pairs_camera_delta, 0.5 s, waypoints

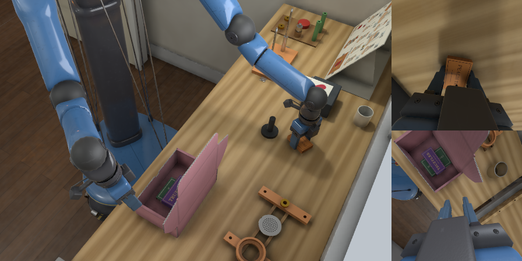R -164 179 1018, 30 58 76, 54 55 -63, 30. L 374 38 1412, 0 62 79, -85 41 -33, 51. Base. Camera 1146, 1 -62 -79

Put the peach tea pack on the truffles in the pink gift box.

R: position x=+0 y=+1 z=+0 | L: position x=-10 y=-42 z=-56 rotation rx=-5.4 ry=+6.0 rz=+4.1 grip=-1 | base forward=+0 left=+0 turn_left=+0.0
